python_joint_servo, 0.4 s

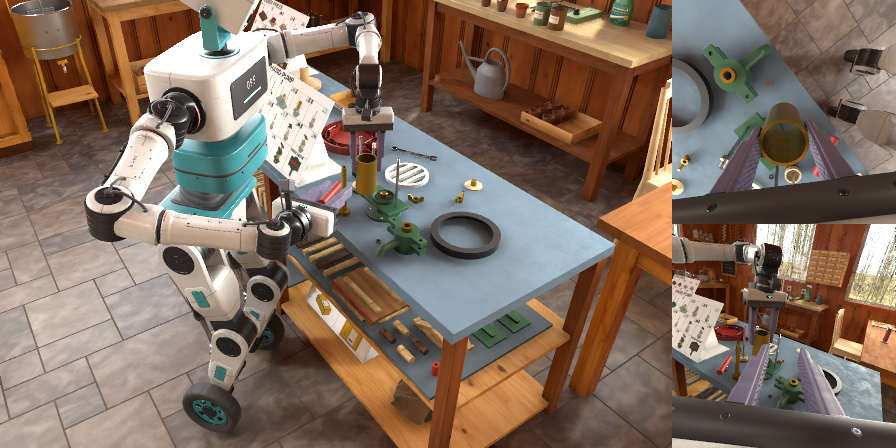R joints 64 81 -75 99 -10 62 -96, 444 -219 337, 16 98 -14, 99 -16 0, 40. L joints 100 29 -97 105 -82 86 6, 426 94 218, 0 0 -100, -93 -37 0, 57. Torso joints 384. Base. Camera 785 -1251 1037, -26 77 -59, 95 31 -1
right.servo_j([1.125, 1.410, -1.301, 1.728, -0.174, 1.078, -1.678])
right.gripper.move(0.040)
left.servo_j([1.743, 0.514, -1.688, 1.824, -1.434, 1.503, 0.103])
left.gripper.move(0.057)
torso.move(0.384)
base.move(0.000, 0.000, 0.000)

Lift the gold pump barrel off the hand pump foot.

right.servo_j([1.130, 1.411, -1.304, 1.729, -0.172, 1.078, -1.678])
left.servo_j([1.609, 0.450, -1.824, 1.799, -1.592, 1.330, 0.153])
left.gripper.move(0.047)
